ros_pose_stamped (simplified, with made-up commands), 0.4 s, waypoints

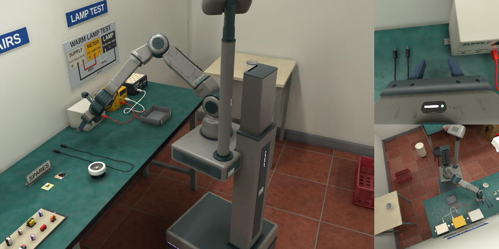R 611 357 83, 61 15 -78, 24 -97 -1, 56. Base. Camera -769 1280 1008, 53 -68 -51, -79 -61 -1
pose: {position: {x: 0.6114, y: 0.3570, z: 0.0830}, orientation: {x: -0.937, y: -0.111, z: -0.329, w: 0.043}}
gripper: {position: 0.0562}
base: {forward: 0.0000, left: 0.0000, turn_left: 0.000}

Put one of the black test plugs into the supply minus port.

pose: {position: {x: 0.6122, y: 0.4694, z: 0.0709}, orientation: {x: -0.932, y: -0.109, z: -0.343, w: 0.046}}
